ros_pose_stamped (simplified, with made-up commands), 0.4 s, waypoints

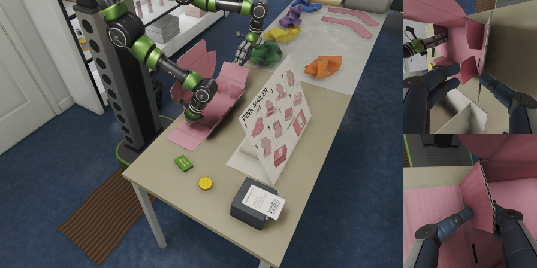R 409 -120 785, -39 46 -80, 14 89 44, 0, tips 0 -3 142, 12 10 149, -12 11 148. L 467 203 900, -11 -75 -65, 2 66 -75, 27, tips 0 22 146, 12 -22 146, -12 -22 146. Base. Camera 935 -807 1597, -40 56 -73, 84 54 -5
right_pose: {position: {x: 0.4093, y: -0.1200, z: 0.7846}, orientation: {x: -0.020, y: -0.948, z: -0.237, w: 0.210}}
right_gripper: {position: 0.0000}
right_thumb: {thumb_x: 0.0000, thumb_y: -0.0035, thumb_z: 0.1419}
right_index: {index_x: 0.0115, index_y: 0.0097, index_z: 0.1488}
right_middle: {middle_x: -0.0115, middle_y: 0.0114, middle_z: 0.1476}
left_pose: {position: {x: 0.4673, y: 0.2033, z: 0.9001}, orientation: {x: -0.031, y: -0.909, z: 0.413, w: 0.045}}
left_gripper: {position: 0.0272}
left_thumb: {thumb_x: 0.0000, thumb_y: 0.0223, thumb_z: 0.1457}
left_index: {index_x: 0.0115, index_y: -0.0220, index_z: 0.1463}
left_middle: {middle_x: -0.0115, middle_y: -0.0220, middle_z: 0.1463}
base: {forward: 0.0000, left: 0.0000, turn_left: 0.000}

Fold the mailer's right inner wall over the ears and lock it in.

right_pose: {position: {x: 0.4095, y: -0.1205, z: 0.7840}, orientation: {x: -0.013, y: -0.948, z: -0.236, w: 0.212}}
right_gripper: {position: 0.0007}
right_thumb: {thumb_x: 0.0000, thumb_y: -0.0016, thumb_z: 0.1421}
right_index: {index_x: 0.0115, index_y: -0.0014, index_z: 0.1439}
right_middle: {middle_x: -0.0115, middle_y: 0.0046, middle_z: 0.1450}
left_pose: {position: {x: 0.4676, y: 0.2616, z: 0.8404}, orientation: {x: -0.035, y: -0.891, z: 0.450, w: 0.045}}
left_gripper: {position: 0.0281}
left_thumb: {thumb_x: 0.0000, thumb_y: 0.0224, thumb_z: 0.1454}
left_index: {index_x: 0.0115, index_y: -0.0216, index_z: 0.1462}
left_middle: {middle_x: -0.0115, middle_y: -0.0216, middle_z: 0.1462}
